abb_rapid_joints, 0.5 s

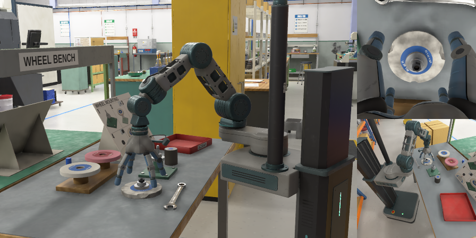R joints -4 -67 32 101 0 47 -6, 354 396 59, 0 0 -100, 23 97 0, 160, tips 0 -94 158, 93 0 158, 0 94 158, -94 0 158. Torso joints 574. Base. Camera -749 1356 550, 68 -71 -19, -73 -69 -1
MoveAbsJ [-4.5,-66.9,31.8,101.3,-0.1,46.7,-5.6], vmax, fine, tool0;
g_MoveTo 160.4;
Set_thumb [0.0,-93.8,157.7];
Set_index [93.5,0.0,157.7];
Set_middle [0.0,93.7,157.7];
Set_ring [-93.6,0.0,157.6];
Set_torso [574.1];
Set_base [0.0,0.0,0.0];

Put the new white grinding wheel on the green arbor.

MoveAbsJ [-6.1,-62.3,23.8,95.5,5.3,52.1,20.5], vmax, fine, tool0;
Set_index [94.2,0.0,157.6];
Set_ring [-94.3,0.0,157.5];
Set_base [0.2,0.0,0.0];
